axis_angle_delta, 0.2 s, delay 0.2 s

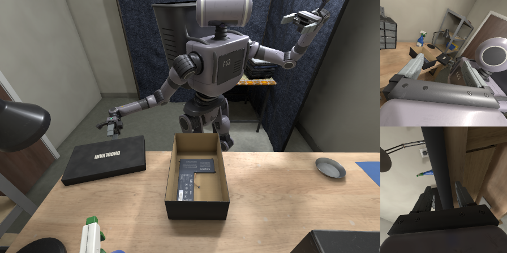R -72 -644 21, 86 -49 -10, -9 5 -99, 56. L 360 118 474, -15 -99 -7, -96 13 26, 94. Camera 686 -796 599, -59 53 -61, 68 73 -3

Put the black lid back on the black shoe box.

right position: 1.3 -0.8 0.1
left position: 0.0 0.0 0.0
